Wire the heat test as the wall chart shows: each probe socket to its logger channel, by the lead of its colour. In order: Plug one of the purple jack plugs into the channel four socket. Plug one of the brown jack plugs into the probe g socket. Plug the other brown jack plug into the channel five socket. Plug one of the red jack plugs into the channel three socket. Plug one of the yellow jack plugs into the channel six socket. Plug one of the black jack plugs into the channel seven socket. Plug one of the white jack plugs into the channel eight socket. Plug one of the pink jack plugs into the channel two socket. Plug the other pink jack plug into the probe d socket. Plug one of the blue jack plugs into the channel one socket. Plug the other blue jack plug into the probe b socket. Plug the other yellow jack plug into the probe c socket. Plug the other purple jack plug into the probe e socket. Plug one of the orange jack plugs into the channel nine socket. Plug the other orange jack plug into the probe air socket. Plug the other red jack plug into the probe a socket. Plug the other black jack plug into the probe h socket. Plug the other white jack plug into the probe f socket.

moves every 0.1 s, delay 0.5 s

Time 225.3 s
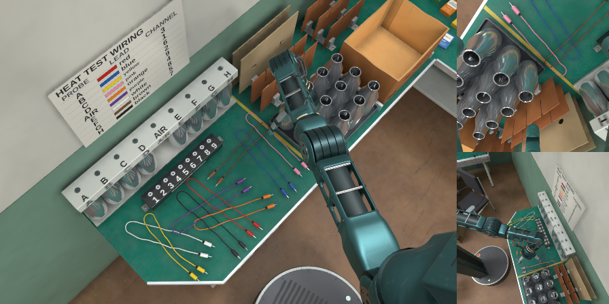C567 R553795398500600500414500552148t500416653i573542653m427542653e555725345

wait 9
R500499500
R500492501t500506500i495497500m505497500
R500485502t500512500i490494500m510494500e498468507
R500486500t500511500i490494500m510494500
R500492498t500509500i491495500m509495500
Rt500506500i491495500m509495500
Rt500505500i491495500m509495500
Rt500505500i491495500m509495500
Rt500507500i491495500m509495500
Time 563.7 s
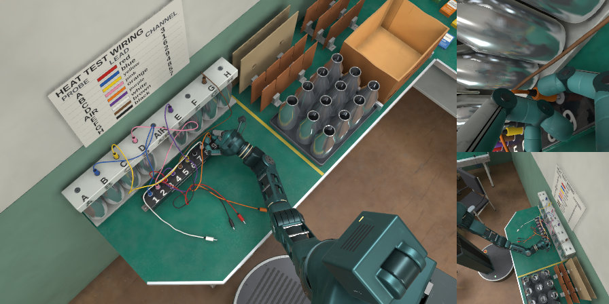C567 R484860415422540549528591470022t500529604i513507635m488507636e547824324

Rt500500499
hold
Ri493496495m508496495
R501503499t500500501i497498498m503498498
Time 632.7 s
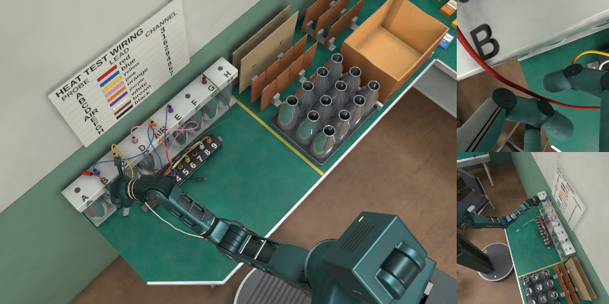C567 R414835348454589508587547485031t500529606i518510636m482511637e508816308

Ri488493490m512493490
Ri488493489m512493489
Rt500500501i490494492m510494492
Ri490494492m510494492
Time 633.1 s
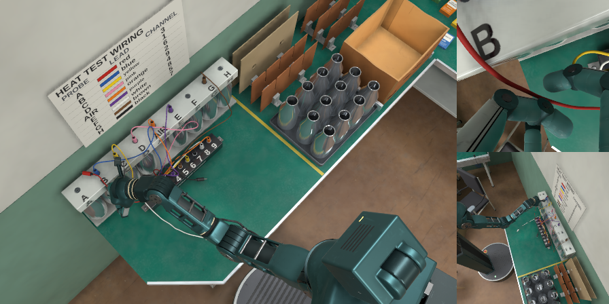C567 R414835348454588508587547485027t500529605i515509638m484509638e508816308

Rt500500502
hold
hold
Rt500500498
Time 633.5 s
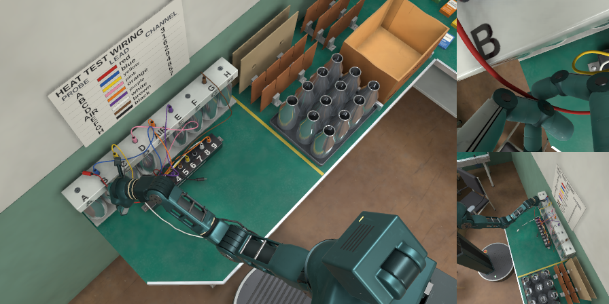C567 R414835348454588508587547485013t500529604i506504632m493504632e508816308

hold
hold
R500490496500497500500
R501480491500495500500
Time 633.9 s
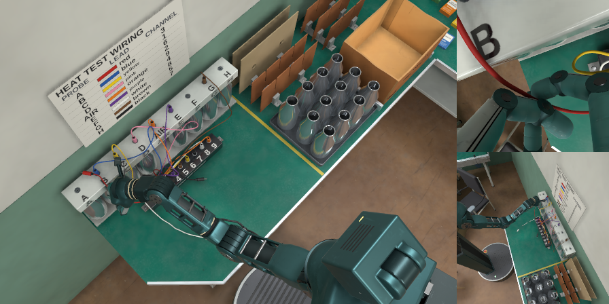C567 R414835348454588508587547485013t500529606i506504632m494504633e508816308

R501475489500495500500t500500501
R501474488500494500500
R499474488500493499500t500500502
R498475490500492498500t500500502
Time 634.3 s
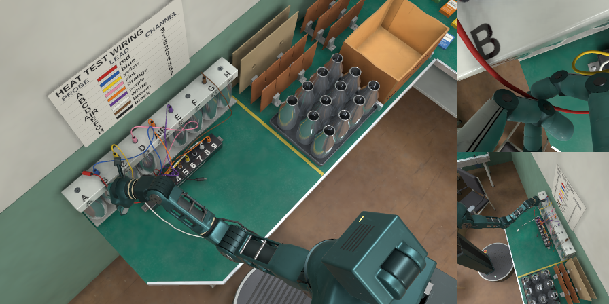C567 R414834348454589508587546486013t500529604i506504632m494504633e508816309

R497479493500492498500
R496482495500492498500t500500498
R496485497499492498500t500499498
R496486498499492498500
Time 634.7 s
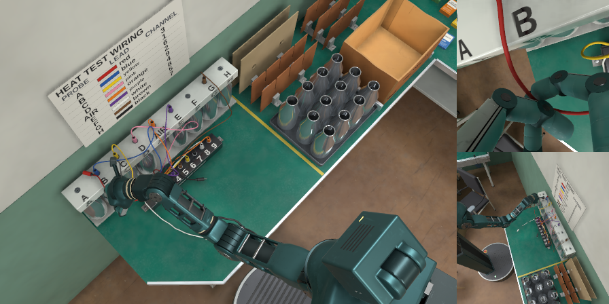C567 R414823343453588504588547494013t500529605i506504632m494504633e505813310

R495487498500492497500
R495487498501492497500
R496487497500492498500t500500501
R497488497500493498500t500501501
